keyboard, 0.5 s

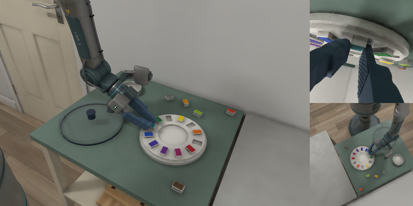R 13 517 579, 76 58 -29, 37 -2 93, 17. Base. Camera 1336, 3 60 80, 100 -4 0

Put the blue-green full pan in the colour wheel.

> f1 w1 z15
